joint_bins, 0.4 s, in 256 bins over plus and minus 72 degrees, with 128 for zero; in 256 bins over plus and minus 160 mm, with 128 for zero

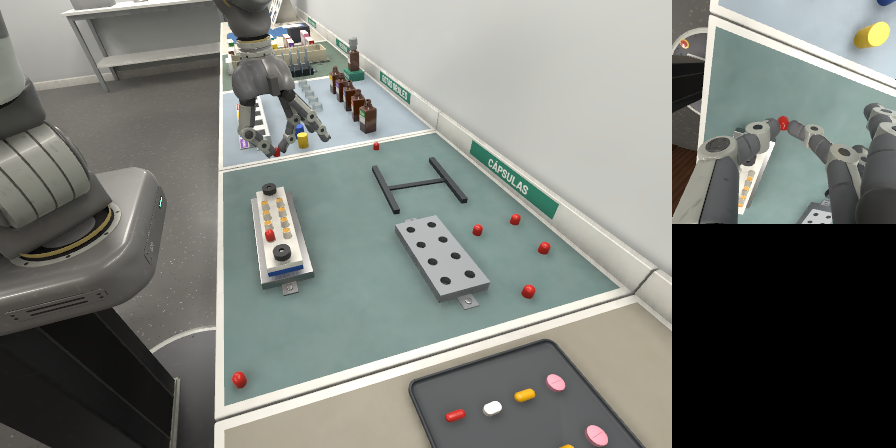R joints 47 21 85 128 -43 62 22, 400 185 89, 1 0 -100, 97 26 1, 8, tips 0 -17 176, 30 104 172, 0 14 178, -30 105 172. Torso joints 665. Base. Camera 361 -472 407, 18 74 -65, 96 -28 -6

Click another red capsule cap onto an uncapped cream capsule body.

163 141 153 137 112 136 110 0 128 128 128 128 124 130 128 128 128 128 123 130 128 128 128 128
